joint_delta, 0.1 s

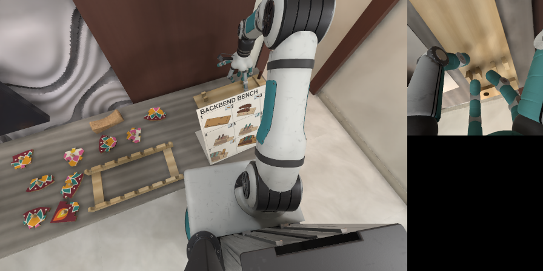R joints 10 39 93 1 48 55, 631 -96 141, -1 1 -100, 41 -91 -1, 35, tips 0 -26 146, 113 -36 129, 15 20 147, -15 21 146, -113 -37 129. Torso joints 679. Base. Camera 4 177 844, 43 -7 -90, -16 -99 0

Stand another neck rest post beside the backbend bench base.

R541544424499527449501t500500500i500500500m500500500r500501500l501500500 B500500500
